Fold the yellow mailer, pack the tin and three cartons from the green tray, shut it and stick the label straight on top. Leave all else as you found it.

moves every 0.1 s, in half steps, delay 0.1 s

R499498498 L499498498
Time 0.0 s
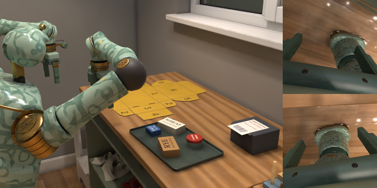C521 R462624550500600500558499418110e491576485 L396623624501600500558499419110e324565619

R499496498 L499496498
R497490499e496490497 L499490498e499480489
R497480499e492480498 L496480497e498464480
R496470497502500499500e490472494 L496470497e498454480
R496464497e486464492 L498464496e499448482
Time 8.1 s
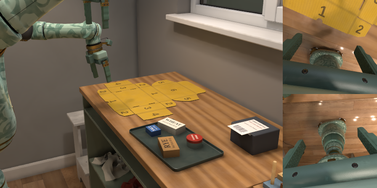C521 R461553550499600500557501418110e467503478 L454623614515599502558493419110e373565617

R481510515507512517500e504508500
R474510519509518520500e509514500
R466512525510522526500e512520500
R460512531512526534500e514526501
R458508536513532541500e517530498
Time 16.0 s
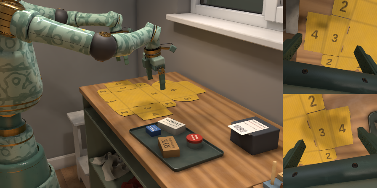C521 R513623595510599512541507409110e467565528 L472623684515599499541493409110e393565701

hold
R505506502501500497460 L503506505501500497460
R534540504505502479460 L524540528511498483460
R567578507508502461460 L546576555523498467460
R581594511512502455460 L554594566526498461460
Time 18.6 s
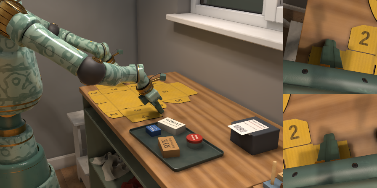C521 R515653589547586521542500409000e457583515 L469653691546586521542500409000e376584704

R466466491498500505508 L465468482500506504507
R483432514499500510531 L489436488503512505518
R459428543496498523500 L485442476508528511500
R424440565494498535540e528472544 L466464459514544517534
R402444576494498540535e530474559 L455474451518552520500
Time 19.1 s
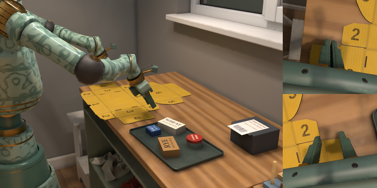C521 R503641593536591520542503409054e460578516 L461643685544588518526506404030e373579709

R398444576494496540540 L453476448516554521515
R399446573494496540535 L456478449516554521500
R408448569493496538500 L456478449517554518515e513474507
R442466543496498525500 L454478450515554519500
L454478450516552521515
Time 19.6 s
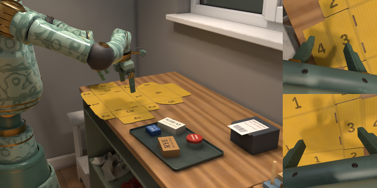C521 R478627612503599515541513410110e465572532 L449637671535593512474522406064e375572711

R496498502 L455478447518552520500
L454476450518554520516
L454476452516554521500
L454478452516554521515
L455478451516552521500
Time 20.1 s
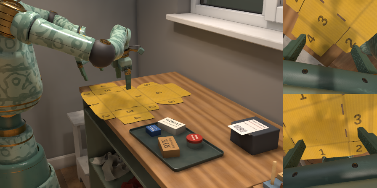C521 R477626613501599515541513410110e465572533 L436630658523597512428525435108e382567709

L459478454515548519500
L474486473510532510500
L491496491
hold
hold
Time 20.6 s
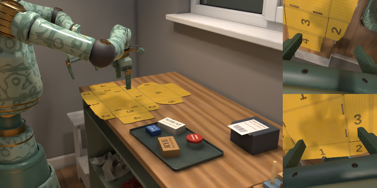C521 R477626613501599515541513410110e465572533 L430627651517597515410521461110e387565707

R499530507497500495460 L492522473488506486460
R500560516494500489500 L486542446474512469460
R498572522492500486500 L484548441468514463460
R498572522494500485500 L483546439468514463460
R499572519494502485500 L482544437470514462460
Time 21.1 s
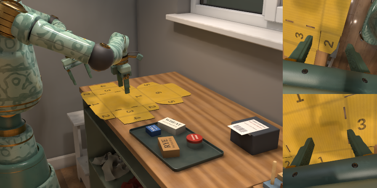C521 R477639616508599511542506409070e462579540 L427636640537593496413533464053e373580708

R500566516493502488500 L484544438470514462462
R499546510496500493500 L487546443472514465500
R499528503 L492550452478512473500
R500518500 L503556464489506483500
R499514498 L512556475e503526476
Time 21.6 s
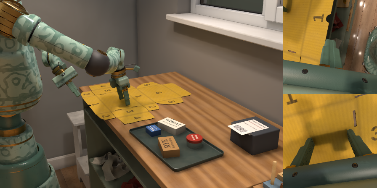C521 R477652619515599507542500409070e459584545 L424650625559575471420549464000e359593704

R500508500 L509534488e510512485
L504512498
hold
hold
R500516500 L512506505
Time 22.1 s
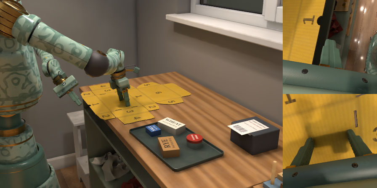C521 R477653619516599507542500409070e459584545 L425656623561574470421550464000e360595702

R500522500 L524512510
L527516512
L527514512
L520504507
L511494503
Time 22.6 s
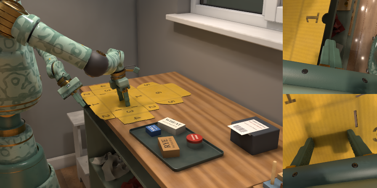C521 R477653619516599507542499409070e458584545 L431659625561574470421550464000e363594701

L506482503
L506468503
L513456507
L521450509
L533450514499502498500
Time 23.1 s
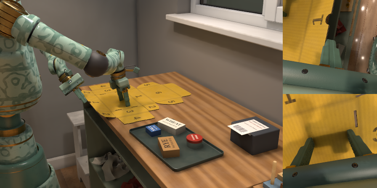C521 R477653619516599507542499409070e458584545 L432652626560574470421550464000e365590704

L542452518
R499522498 L548458522
L551466522
L556480524e532470505
L559496525
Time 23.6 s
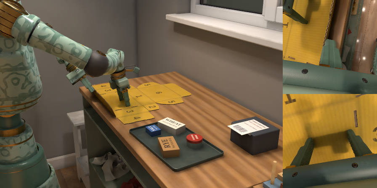C521 R477653619516598507541499409070e458584545 L443642631560574469421549464000e373581707

L555514522
L542524518
L503504501
L468482488502498504510
L459494493511492517508
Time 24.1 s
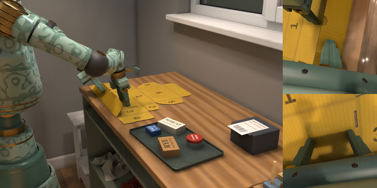C521 R477653619516598507541499409070e459584545 L450643634560574469421550464000e375580707

L466516505523484530513
L469528510530482538500
L468530513531482540507
L465530515531484540500
L461526524530484538519
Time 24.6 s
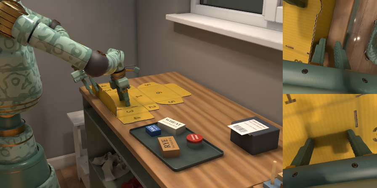C521 R477653619516598507541499409070e459584545 L440647635538592495414534462020e387579700

L450518546522488527500
L440512569512494514508
L444508581
L454504575e439476551
L477502545e464482531
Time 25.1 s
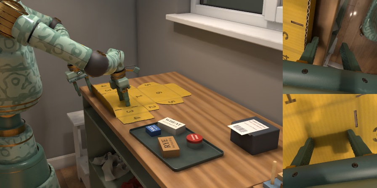C521 R477653619516598507541499409070e458584545 L426650651523597510412525460047e378575708

L494500515
hold
hold
hold
hold
L503502501
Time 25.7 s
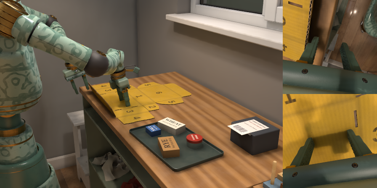C521 R477653619516598507541499409070e459584545 L423650655523597510412525460047e377574709

L505502502
hold
L503500501
hold
hold
L533492514
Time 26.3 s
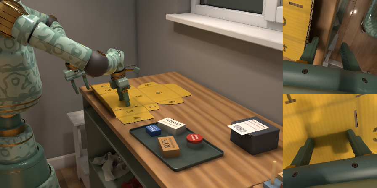C521 R477653619516598507541499409070e459584545 L424650655523597510412525460047e377574709

L564486525501502502500
L566486516
L555488497500500500496
L547492474
L544496455499500498494
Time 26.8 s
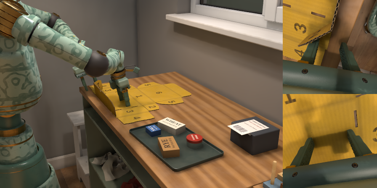C521 R477653619516598507541499409070e459584545 L437647657522597510411524460042e385572705

L537498446
L526502443500500500491
L514504451
L505504468500500500479
L496504484
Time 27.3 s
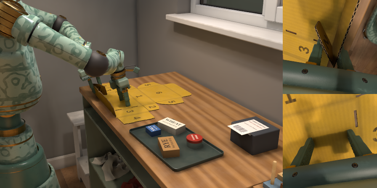C521 R477653619516598507541499409070e459584545 L444647643522597510411524460015e394574696

L498500492
hold
L499500494498502501497
L500500496498502501504
hold
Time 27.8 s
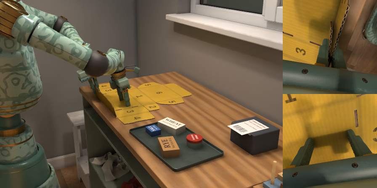C521 R477653619516598507542499409070e459584545 L443648642522597511412525460008e394574696

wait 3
R505484502
R517448502504502503497
R541430491517502507500
R558442477530500513496
R575464466543500520500 L500488500496500502500
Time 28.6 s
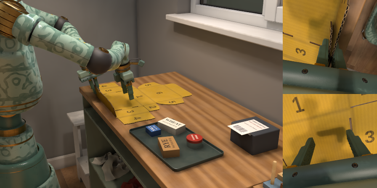C521 R485641617510598518541512410063e462580537 L443648642522597510411524461008e394574696

R583480459549500523495 L503476501494500506500
R585484456551500522500 L503472501494500506500
R585484456551500522497 L501472502494500506500
R578498455545500519500 L501472502494500506500
R567516456535500515500 L501474502494500506500
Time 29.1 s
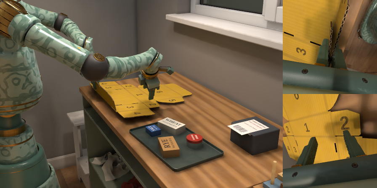C521 R508638605490580559532559426055e460582525 L444640642517598505410518459008e395570698

R538542470521500509500 L501486502
R510556490
R493540513
R484514529499500498500 L497498499
R482502537
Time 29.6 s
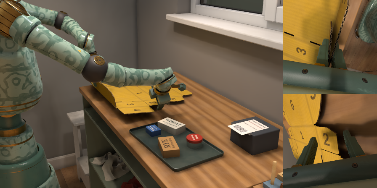C521 R512647604487573567530567432055e458586533 L444639642516599504410516459008e395568699

R482498535499500498479 L500502500
R487492523 L499512498501500497500
R493490513500498500481 L498522496503502494500
R500494504496496502500 L496526497506502494500
R503498501495496503488 L496528497504502495500
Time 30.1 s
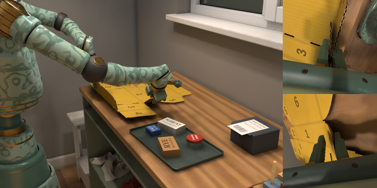C521 R509646610486574566531566432020e459585535 L444643642519598506411520459008e394571698

R503500501493494504500 L496528497506502494500
R504498503490494503500 L496526497507502496500
R499496510473496492500 L496516497
R495496516454500482500
R491494521445500478500
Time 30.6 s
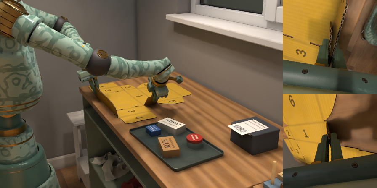C521 R510645612488587548536549420006e461580541 L443648641522597509411524460008e394574696

R491494521444500476504 L498500501
R493492520443500474504
R493490517448500476500
R497492511467500486497
R497496504488500495500
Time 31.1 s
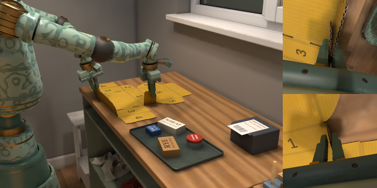C521 R508643616508600504541501409005e462573557 L443648642522597509411524460008e394574696

R499498498499500498497
R499500498500500500500
R500500500500500500504
R500500500
hold
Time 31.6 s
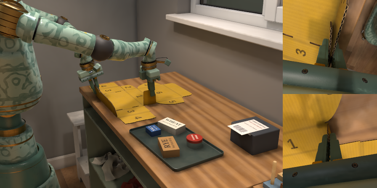C521 R508643616508600503541500409004e462573557 L443648642522597509411524460008e394574696

hold
hold
hold
L495500498
hold
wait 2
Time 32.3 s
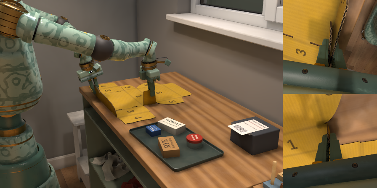C521 R508643616508600504541500409004e462573557 L443648641522597510411524460008e394574696

R501498502500500500495
R498496501500498500500
R487488493499498498500e510492476
R472480486501498497500
R456480483
